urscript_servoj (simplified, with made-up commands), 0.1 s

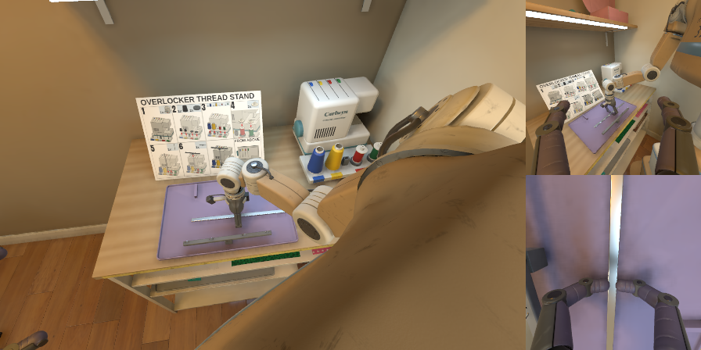R joints 16 5 2 66 -29 -80 67, 386 -289 1, 0 0 -100, 75 -66 0, 7, tips 0 -13 128, 0 10 129. L joints 26 44 -20 109 -62 29 134, 346 112 392, 1 -99 -13, -100 -1 -2, 126, tips 0 75 146, 0 -74 147. Torso joints 661. Base. Head -48 52. Camera 65 -55 723, 41 -46 -79, -74 -67 0
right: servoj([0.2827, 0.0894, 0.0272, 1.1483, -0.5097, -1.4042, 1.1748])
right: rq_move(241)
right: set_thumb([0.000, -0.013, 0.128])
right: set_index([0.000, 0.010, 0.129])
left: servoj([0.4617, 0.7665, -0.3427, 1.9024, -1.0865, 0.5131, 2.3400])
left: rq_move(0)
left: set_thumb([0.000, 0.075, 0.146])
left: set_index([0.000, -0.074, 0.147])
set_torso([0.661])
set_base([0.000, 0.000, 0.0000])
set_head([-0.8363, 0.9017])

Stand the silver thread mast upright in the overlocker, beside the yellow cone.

right: servoj([0.2672, 0.0763, 0.0567, 1.2033, -0.5257, -1.4502, 1.1783])
right: rq_move(255)
right: set_thumb([0.000, -0.002, 0.122])
right: set_index([0.000, -0.006, 0.119])
set_base([0.000, 0.000, 0.0003])
